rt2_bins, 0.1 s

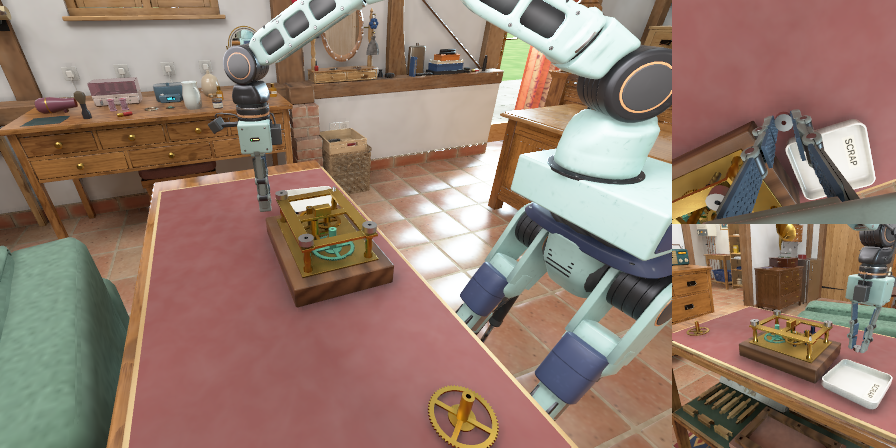R 582 -322 70, 0 1 -100, -20 -98 0, 22. Base. Camera 674 398 428, -29 -81 -52, -94 35 -1

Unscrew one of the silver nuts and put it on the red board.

0 128 128 123 129 129 125 228 128 128 128
